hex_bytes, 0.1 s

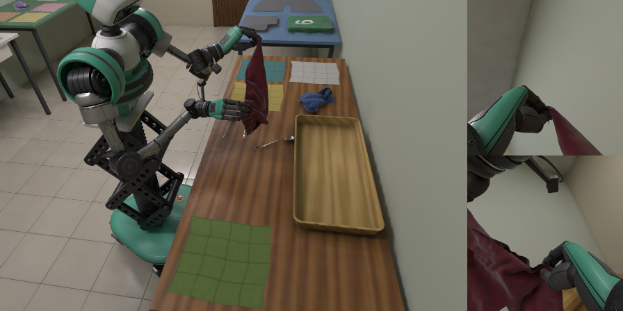R 23 625 975, 99 15 0, 10 -62 -77, 0, tips 15 47 121, 19 59 126, 4 57 124, -13 53 122, -28 55 109. L 68 443 1110, 86 35 37, -32 94 -13, 0, tips 18 -51 120, 16 -61 126, 4 -48 123, -13 -49 122, -27 -51 110. Base. Camera 1680, -2 66 75, 100 3 0

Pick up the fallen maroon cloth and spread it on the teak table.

80483E7FF8137EF77EFFF8008008008008008008008008008008008008008008007DE810818801854818FEA800800800800800800800800800800800800800800800800800800
